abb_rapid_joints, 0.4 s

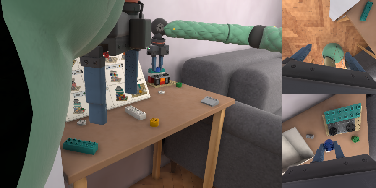R joints 90 45 -86 89 -90 93 -121, 872 -285 849, 0 1 -100, -27 -96 -1, 30. L joints 82 93 -54 141 112 -106 76, 406 433 995, 0 0 -100, 41 -91 0, 110. Torso joints 478. Base. Camera 177 645 1113, 62 -71 -34, -75 -66 3
T_ROB_R: MoveAbsJ [89.8,45.4,-85.9,88.6,-90.0,93.5,-120.9], vmax, fine, tool0;
T_ROB_R: g_MoveTo 30.2;
T_ROB_L: MoveAbsJ [81.8,92.6,-53.9,141.0,112.4,-106.5,75.8], vmax, fine, tool0;
T_ROB_L: g_MoveTo 110.0;
Set_torso [478.2];
Set_base [0.0,0.0,0.0];

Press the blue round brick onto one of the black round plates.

T_ROB_R: MoveAbsJ [88.5,45.6,-86.2,85.0,-91.4,92.1,-123.5], vmax, fine, tool0;
T_ROB_R: g_MoveTo 0.0;
T_ROB_L: MoveAbsJ [81.8,92.7,-53.9,141.0,112.4,-106.5,75.7], vmax, fine, tool0;
